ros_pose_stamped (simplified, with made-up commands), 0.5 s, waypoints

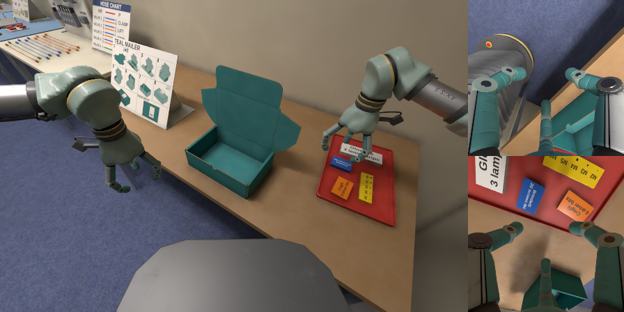R 520 -340 923, 0 0 -100, -79 62 0, 77, tips 0 -46 147, 40 23 147, -40 23 147. L 415 250 928, -1 0 -100, 86 50 -1, 66, tips 0 41 146, 36 -21 147, -35 -20 147. Base. Head -1 47. Camera 106 -2 1339, 68 -1 -73, -1 -100 0
right_pose: {position: {x: 0.5197, y: -0.3401, z: 0.9226}, orientation: {x: -0.438, y: 0.899, z: -0.001, w: 0.002}}
right_gripper: {position: 0.0767}
right_thumb: {thumb_x: 0.0000, thumb_y: -0.0463, thumb_z: 0.1468}
right_index: {index_x: 0.0403, index_y: 0.0229, index_z: 0.1467}
right_middle: {middle_x: -0.0404, middle_y: 0.0229, middle_z: 0.1468}
left_pose: {position: {x: 0.4146, y: 0.2502, z: 0.9279}, orientation: {x: -0.499, y: -0.867, z: 0.002, w: 0.002}}
left_gripper: {position: 0.0657}
left_thumb: {thumb_x: 0.0000, thumb_y: 0.0406, thumb_z: 0.1465}
left_index: {index_x: 0.0358, index_y: -0.0206, index_z: 0.1468}
left_middle: {middle_x: -0.0352, middle_y: -0.0204, middle_z: 0.1468}
base: {forward: 0.0000, left: 0.0000, turn_left: 0.000}
head: {pan: -0.009, tilt: 0.821}

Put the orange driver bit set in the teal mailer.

right_pose: {position: {x: 0.4537, y: -0.3679, z: 0.8920}, orientation: {x: -0.429, y: 0.903, z: -0.002, w: 0.000}}
right_gripper: {position: 0.0772}
right_thumb: {thumb_x: 0.0000, thumb_y: -0.0466, thumb_z: 0.1469}
right_index: {index_x: 0.0407, index_y: 0.0230, index_z: 0.1467}
right_middle: {middle_x: -0.0408, middle_y: 0.0230, middle_z: 0.1469}
left_pose: {position: {x: 0.4144, y: 0.2507, z: 0.9277}, orientation: {x: -0.499, y: -0.867, z: 0.003, w: 0.002}}
left_gripper: {position: 0.0661}
left_thumb: {thumb_x: 0.0000, thumb_y: 0.0408, thumb_z: 0.1465}
left_index: {index_x: 0.0360, index_y: -0.0208, index_z: 0.1468}
left_middle: {middle_x: -0.0355, middle_y: -0.0204, middle_z: 0.1468}
base: {forward: 0.0000, left: 0.0002, turn_left: 0.000}
